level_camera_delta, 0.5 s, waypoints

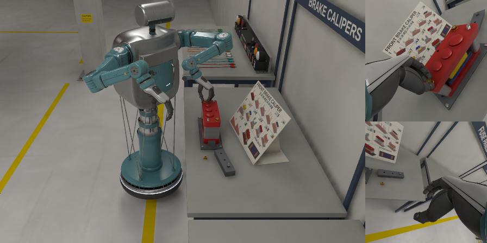R -83 756 1268, 0 100 0, 82 0 -57, 59, tips 15 10 125, 24 84 125, 6 84 125. L 140 909 1697, 0 100 0, -95 0 30, 11, tips 16 -34 124, 24 -59 125, 6 -60 125. Base. Camera 1074, 1 53 85, 100 -1 0

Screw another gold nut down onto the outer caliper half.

R500500500500500500499t500501500i500500500m500500500 L501499500500581500489t500475489i498510496m499512494 B500500500
